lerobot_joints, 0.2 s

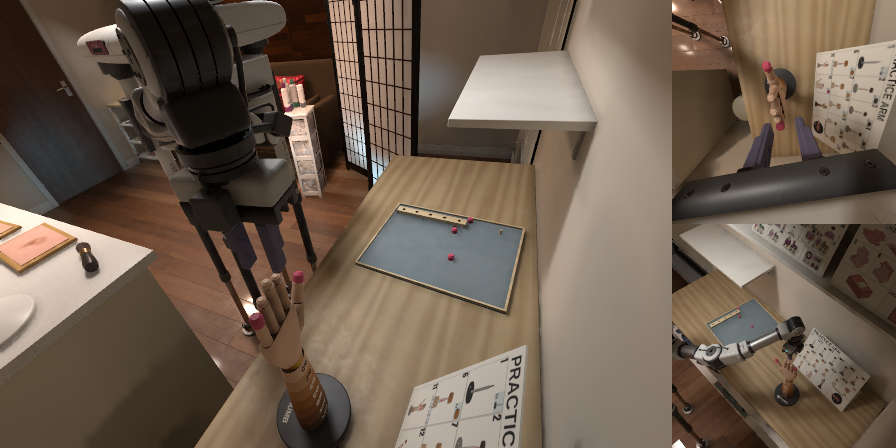R joints 62 112 -82 47 -79 110 -124, 747 -383 439, 1 0 -100, 93 38 1, 31. Torso joints 663. Base. Camera 1012 -512 680, -57 56 -60, 76 63 -14
{"j1.pos": 62.4, "j2.pos": 111.6, "j3.pos": -81.8, "j4.pos": 46.7, "j5.pos": -78.9, "j6.pos": 110.0, "j7.pos": -124.2, "grip.pos": 28, "t1.pos": 663.3, "forward.pos": 0.0, "left.pos": 0.0, "turn_left.pos": 0.0}

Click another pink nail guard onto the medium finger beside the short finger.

{"j1.pos": 65.6, "j2.pos": 110.5, "j3.pos": -79.7, "j4.pos": 60.3, "j5.pos": -76.3, "j6.pos": 108.3, "j7.pos": -113.2, "grip.pos": 28, "t1.pos": 663.2, "forward.pos": -0.2, "left.pos": -0.1, "turn_left.pos": 0.0}
